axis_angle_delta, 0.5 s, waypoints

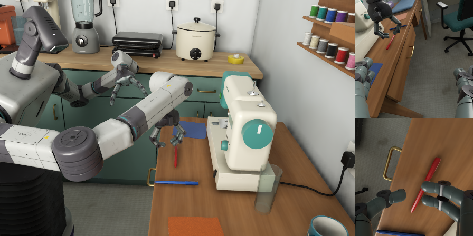R 702 -42 41, 11 0 -99, 91 41 10, 22, tips 0 -20 129, 12 19 131, -12 19 131. L 518 220 112, 27 -85 -45, -93 -12 -34, 126, tips 0 75 145, 12 -74 147, -12 -74 147. Camera 710 -946 596, 2 90 -44, 100 1 6

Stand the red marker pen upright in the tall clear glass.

right position: 2.3 5.3 -2.0; rotation: 0.66 0.20 0.72 0.7; thumb: 0.0 0.0 0.0; index: 0.0 0.0 0.0; middle: 0.0 0.0 0.0
left position: 0.2 0.1 -0.1
